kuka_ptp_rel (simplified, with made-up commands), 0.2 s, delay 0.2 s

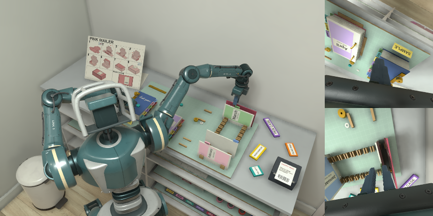R joints 143 46 81 60 -137 -83 46, 99 -752 186, 1 3 -100, 47 -88 -2, 16. L joints 118 -10 -100 91 -71 52 -130, 332 -222 147, 9 -41 -91, 76 62 -20, 0. Torso joints 266. Base. Camera -722 157 1233, 64 -34 -69, -47 -88 1

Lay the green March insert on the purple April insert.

R: PTP_REL {A1 -0.01, A2 0.16, A3 0.02, A4 -0.18, A5 0.02, A6 0.00, A7 0.03}
